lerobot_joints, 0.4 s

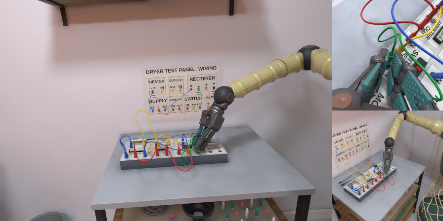R joints 105 53 66 123 -85 -40 -7, 651 -78 80, 18 55 -82, 95 -31 0, 10. Torso joints 530. Camera 176 597 499, 66 -68 -30, -73 -68 -6
{"j1.pos": 105.1, "j2.pos": 53.4, "j3.pos": 65.9, "j4.pos": 122.9, "j5.pos": -84.6, "j6.pos": -40.3, "j7.pos": -7.1, "grip.pos": 9, "t1.pos": 529.8}

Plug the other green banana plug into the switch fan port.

{"j1.pos": 108.9, "j2.pos": 48.9, "j3.pos": 64.6, "j4.pos": 121.5, "j5.pos": -83.5, "j6.pos": -51.1, "j7.pos": -3.7, "grip.pos": 5, "t1.pos": 529.4}
